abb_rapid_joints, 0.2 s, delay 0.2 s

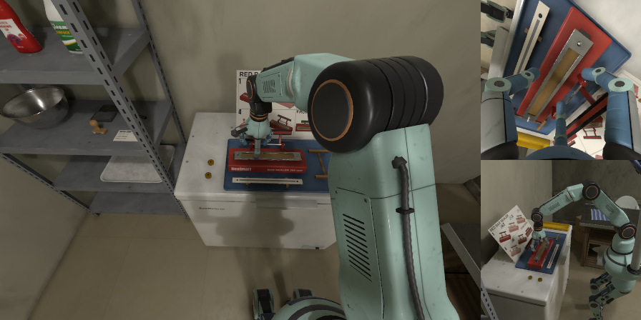R joints -15 33 82 -2 57 16, 538 152 122, 1 1 -100, 100 1 1, 74, tips 0 -45 147, 39 23 147, -39 23 146. Torso joints 272. Base. Head 0 52. Camera 48 210 665, 62 0 -79, 0 -100 0
MoveAbsJ [-15.4,32.5,82.4,-2.0,56.8,16.0], vmax, fine, tool0;
g_MoveTo 74.0;
Set_thumb [0.0,-45.3,146.6];
Set_index [38.9,22.7,146.6];
Set_middle [-38.5,22.7,146.4];
Set_torso [272.0];
Set_base [0.0,0.0,0.0];
Set_head [0.0,51.9];

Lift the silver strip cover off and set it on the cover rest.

MoveAbsJ [-13.8,32.4,83.0,-2.1,56.4,16.1], vmax, fine, tool0;
Set_thumb [0.0,-45.4,146.6];
Set_index [39.1,23.4,146.4];
Set_middle [-38.5,22.9,146.2];
Set_base [0.1,0.0,0.0];
